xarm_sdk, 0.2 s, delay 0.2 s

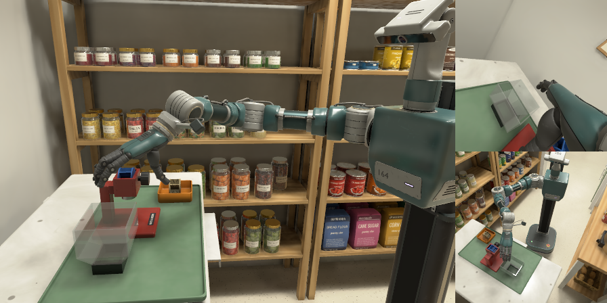R 717 -175 170, 20 3 -98, 95 25 20, 96, tips 15 -33 110, 21 126 110, 4 127 111, -13 127 108, -30 123 86. Base. Camera 776 532 470, -36 -88 -30, -93 38 2
arm.set_servo_cartesian([716.7, -175.0, 170.3, 168.2, 1.4, 104.7])
arm.set_gripper_position(850)
arm.move_thumb(15.2, -32.6, 109.7)
arm.move_index(20.6, 126.4, 110.2)
arm.move_middle(4.1, 127.5, 110.6)
arm.move_ring(-12.8, 127.4, 107.6)
arm.move_little(-29.9, 122.7, 86.4)
base.move(0.0, 0.0, 0.0)

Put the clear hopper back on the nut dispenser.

arm.set_servo_cartesian([760.8, -145.7, 166.6, 175.5, -14.1, 84.1])
arm.move_thumb(15.2, -31.6, 111.1)
arm.move_index(21.1, 122.9, 112.8)
arm.move_middle(4.1, 126.1, 111.4)
arm.move_ring(-12.8, 122.7, 111.2)
arm.move_little(-28.5, 119.0, 90.2)
base.move(-0.2, 0.1, 0.0)
